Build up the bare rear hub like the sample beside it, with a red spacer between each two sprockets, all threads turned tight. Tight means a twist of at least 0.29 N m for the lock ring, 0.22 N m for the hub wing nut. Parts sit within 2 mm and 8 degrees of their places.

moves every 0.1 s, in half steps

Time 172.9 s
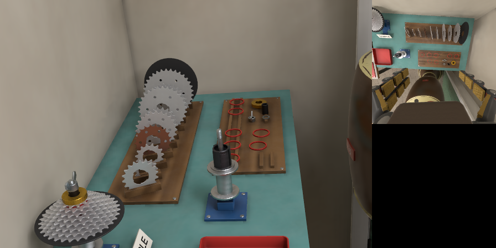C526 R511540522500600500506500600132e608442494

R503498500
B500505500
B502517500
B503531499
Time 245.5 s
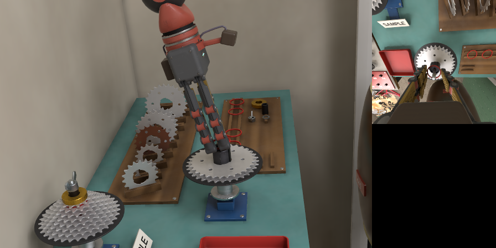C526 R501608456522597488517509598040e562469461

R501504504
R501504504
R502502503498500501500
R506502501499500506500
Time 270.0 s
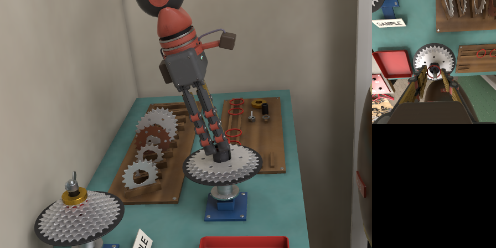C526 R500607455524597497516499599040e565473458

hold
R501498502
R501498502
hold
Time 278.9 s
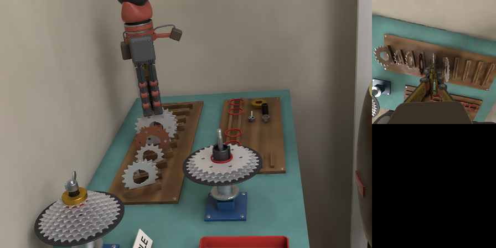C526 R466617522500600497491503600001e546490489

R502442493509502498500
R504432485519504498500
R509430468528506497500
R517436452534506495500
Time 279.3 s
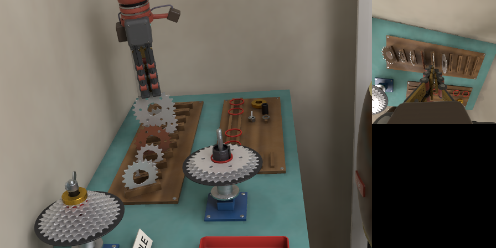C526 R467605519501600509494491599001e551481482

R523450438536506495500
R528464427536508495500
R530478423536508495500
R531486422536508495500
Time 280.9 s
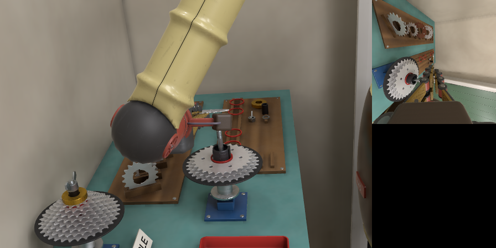C526 R492595454522536591504407536001e544497425

R532514439535508496500
R529530446535508496500
R522548466525506496500
R514558485513504498500
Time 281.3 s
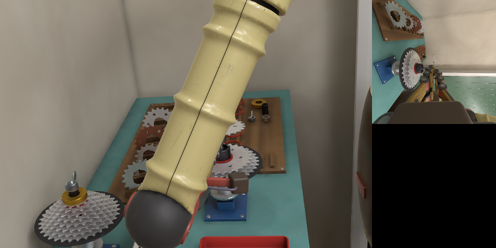C526 R498604442528512595504401511001e538514413

R507552500504502499500
R505540504
R502520503
R502506503
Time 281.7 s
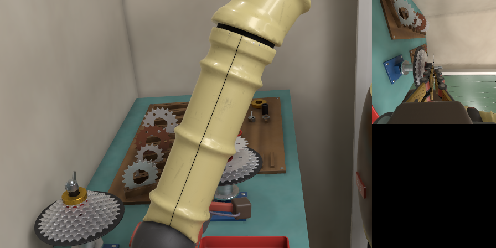C526 R498611442528510595504401510001e536523411

hold
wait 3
R502496503
hold
R502496503
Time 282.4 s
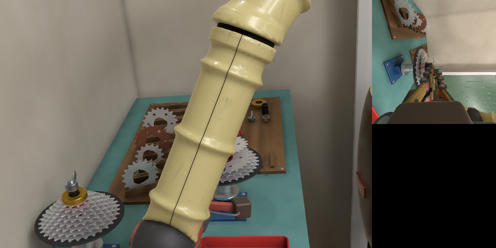C526 R498611442528511595504401510001e536522411

R502496503502500499500
hold
hold
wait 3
R502498503498500501500
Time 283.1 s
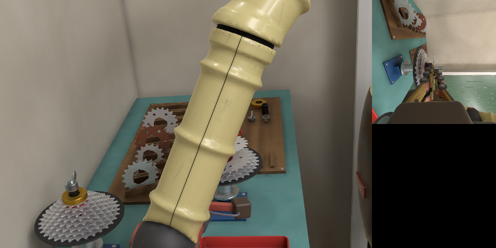C526 R498611442528510595503401510001e535523411

R504500505494500502500
R504502505492500503500
R502502503
R500502500
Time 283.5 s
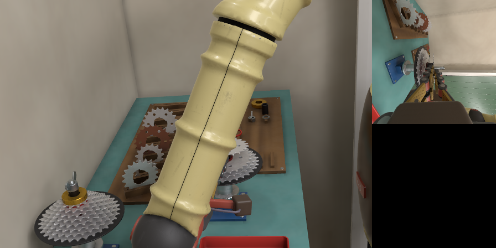C526 R498612443528514595505401513001e536521412

R500504500
R503506500
R504506502
R504506502
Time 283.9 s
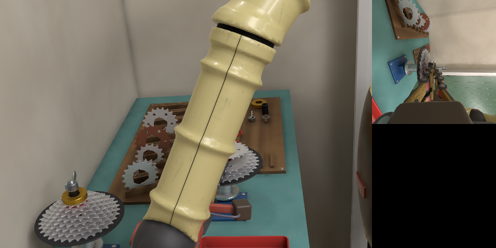C526 R498614442528514595504401513001e535523412

R501506502
R501504502
hold
hold
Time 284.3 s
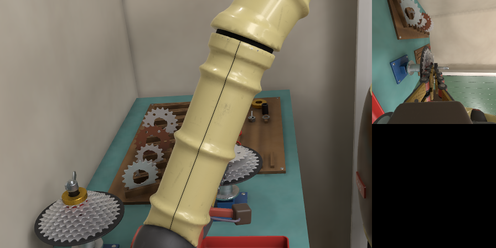C526 R498616442528514595505401513001e535524411

R504496502500500500509
hold
hold
R500496493
R496494481
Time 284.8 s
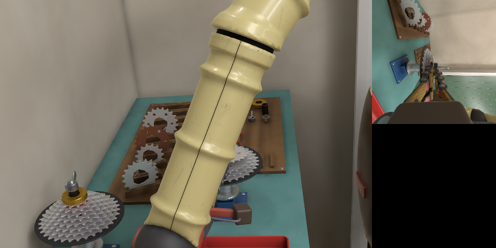C526 R498616442528514595504401513002e535524411

R493488470500502503500
R490480467495504506500
R491458474491512514500
R496434488487518520500
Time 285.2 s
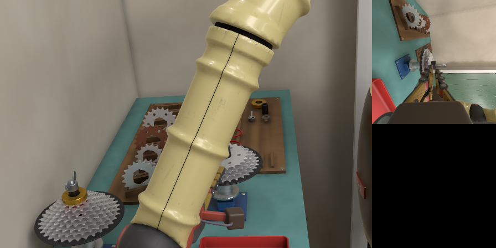C526 R496611435531519593510402516005e535522410

R498418501485522524500
R500414507484524525500
R504418519482524526500
R507426532485524526500
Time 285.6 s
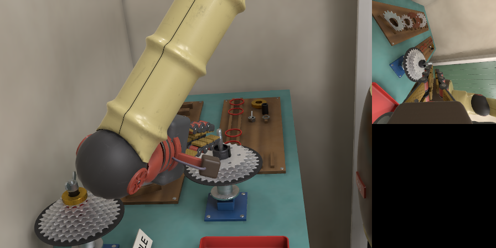C526 R495594436541537584531408525005e540503419

R509452553485524526500
R513482570484524525500
R515508576484524525500
R513522575484524525500
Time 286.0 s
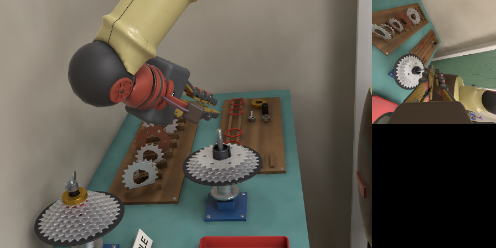C526 R497589450546555570553420528005e546490433

R514528572484522525500
R515530571485522526500
R517530572485522526500
R517530572484522525540
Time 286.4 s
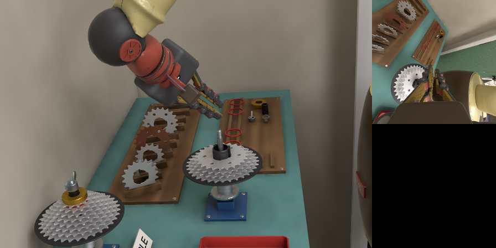C526 R500597466545571554572435525005e551484446

R515530574485522526540
R517532572483522528540
R517530572483522528540
R517530572485522526540
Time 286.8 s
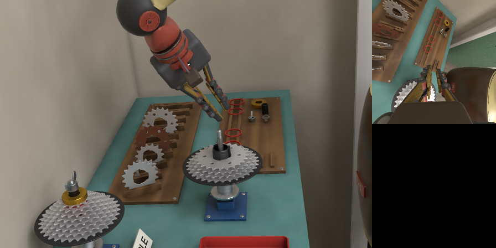C526 R503604482538585537587453518016e559480458

R518532571485522526538
R517532570485522526500
R518532571485522526500
R517534570485522526500
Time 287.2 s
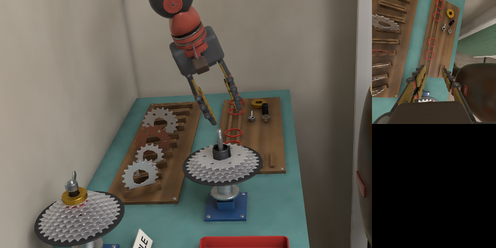C526 R506612497525595521596473507051e567478468

R517542562485522526500
R515552556485522526500
R514560542486520525500
R510562527485520524500
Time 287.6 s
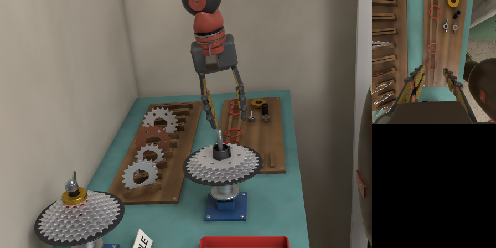C526 R509624510509599506599492492054e570480477

R507554512489516518500
R505544504496508511500
R503526498499504506500
hold
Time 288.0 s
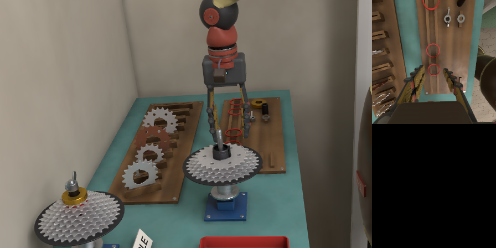C526 R510634512500600499599500484054e569484482

hold
hold
hold
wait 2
R502498496
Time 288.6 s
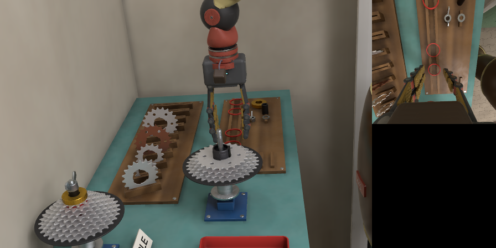C526 R510634512500600500599500484054e570484481

hold
hold
hold
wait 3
R502508499
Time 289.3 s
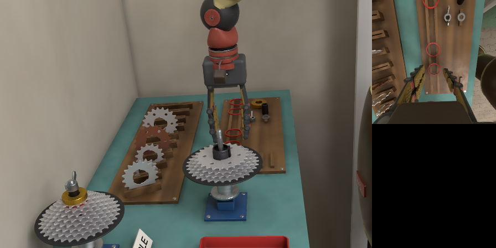C526 R510634511500600500599500484054e570484481

R502518499
R502522499500498500500
R500516500
R502508499
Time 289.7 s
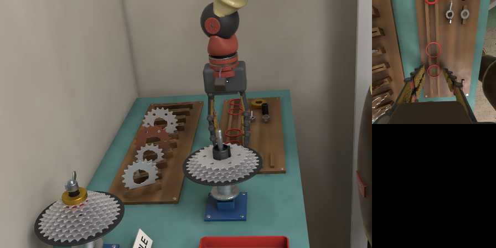C526 R510639511500600500599500485054e567487483

hold
hold
R503496500500500500482
hold
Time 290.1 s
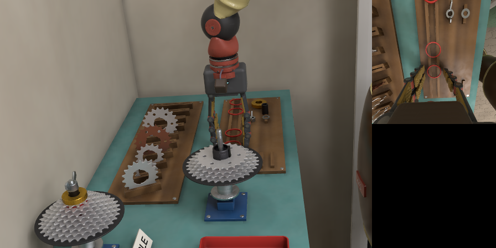C526 R510639511500600500599500485054e567487483

hold
hold
hold
hold
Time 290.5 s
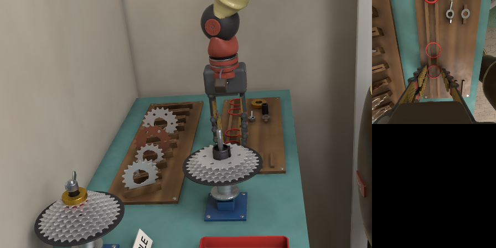C526 R510639511500600500599500485041e567487483

hold
hold
R502494499501500502493
R500482497500498500504
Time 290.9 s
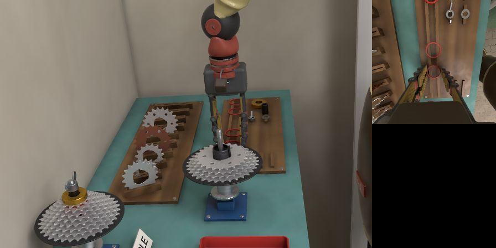C526 R510639511500600500599500485040e567487482

R501468494500494500500
R498460484499484498500
R497458470495472496500
R496458461495466496500
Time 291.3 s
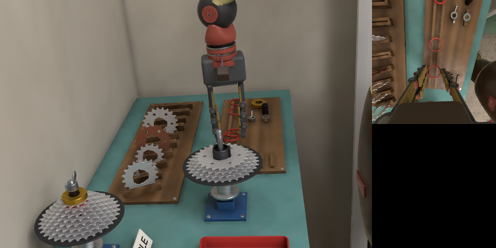C526 R510632508501600499600499497040e570483480

R492460456495464496500
R494460452494464495500
R495460454494464495500
R494460455492464496500
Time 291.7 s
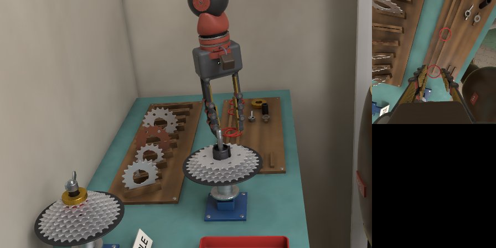C526 R508622497505600496596496528040e572478475

R494460455493464498500
R492460456495466496500
R494460455494466495500
R493460453494464495500
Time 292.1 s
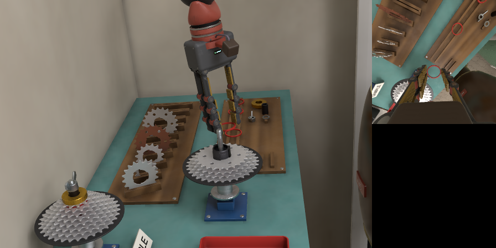C526 R506614487510599494585495553040e573475471

R494460455493464498500
R494460455493464498500
R494460455494464495500
R494462455494464495500
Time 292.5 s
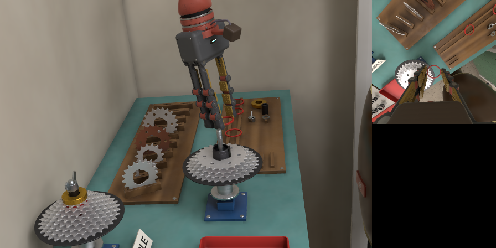C526 R504606476515599494567495574040e574472467

R492462456495464496500
R494460455495464496500e496496485
R495460454494466495500e496498485
R494462455492466496500e492498486
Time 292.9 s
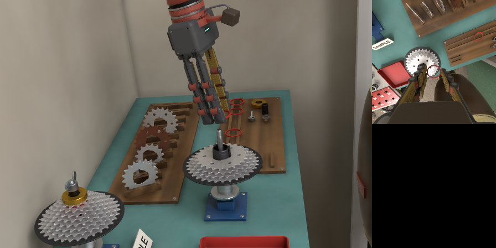C526 R503598466519598495544496590040e575470463

R493468453492464496500e488498487
R494488455495464496500e479504486
R496512458495468496500e472512486
R497532472495476496500e467520492
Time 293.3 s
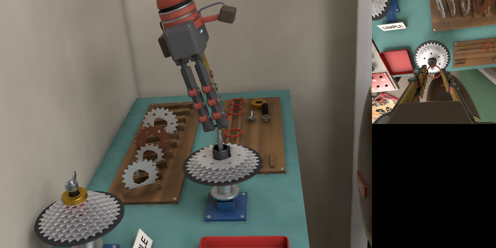C526 R501598456523597496519499598040e572470459

R499544488497486500500e468524497
R502546499498494501500
R504536502
R504520502
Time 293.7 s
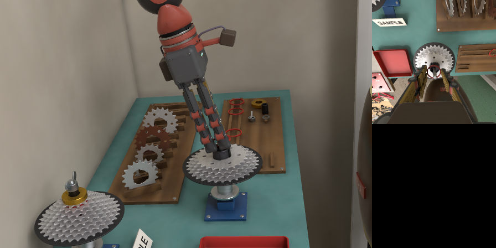C526 R501607455524597497515500599040e567474458

hold
hold
hold
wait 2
R504496505
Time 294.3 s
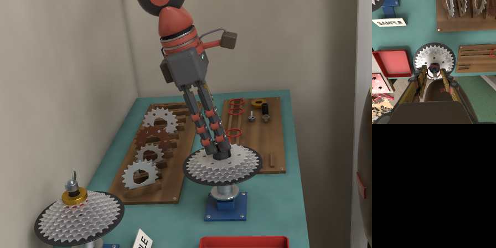C526 R500607455523597497515500599040e567475458

hold
R502496503
hold
hold
hold
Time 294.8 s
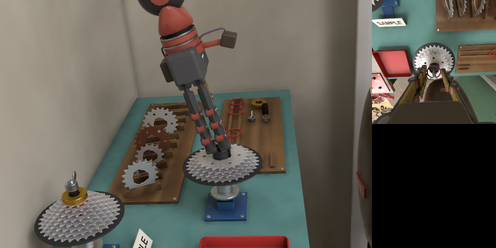C526 R501607455523597497515500599040e567475459

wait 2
R501502504499500498500
R499506506
R500506503
R501502502
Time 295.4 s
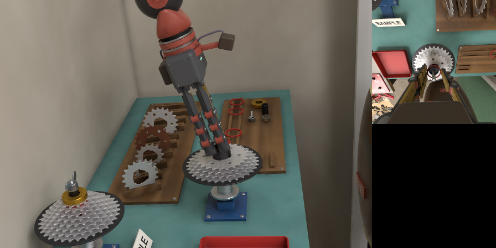C526 R500609456524597496515500599040e565476459

R506500501502500503500
R508500501502500509500
R508500501502500516500
R508500501503500520500
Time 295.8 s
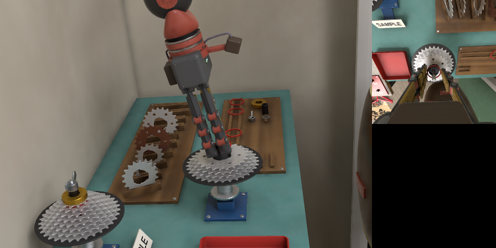C526 R501609456520598497515500599040e569474458

R508504501505500526500
R506508501505500526500
R506512501503500518500
R504516502
